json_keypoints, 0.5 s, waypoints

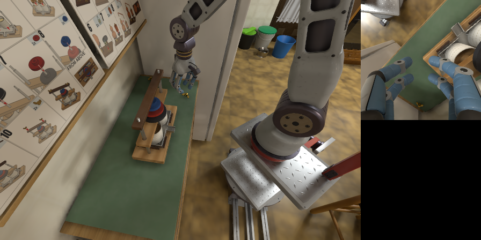R 439 -386 202, 1 0 -100, 99 12 1, 28, tips 18 -22 146, 18 22 147, -18 22 147, -18 -22 146. Base. Camera 742 96 688, -31 -53 -79, -86 51 0
{"arm": {"points": [438.3, -385.7, 321.9, 415.3, -388.8, 201.8, 462.7, -382.9, 202.1], "thumb": [18.1, -21.9, 146.5], "index": [18.4, 22.0, 146.7], "middle": [-18.4, 21.5, 146.6], "ring": [-18.4, -21.8, 146.3]}, "base": [0.0, 0.0, 0.000]}

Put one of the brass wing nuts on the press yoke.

{"arm": {"points": [349.0, -471.4, 159.7, 329.3, -485.6, 39.8, 368.7, -457.8, 39.7], "thumb": [18.1, -22.5, 146.5], "index": [18.4, 22.1, 146.4], "middle": [-18.4, 21.9, 147.0], "ring": [-18.4, -23.5, 147.3]}}
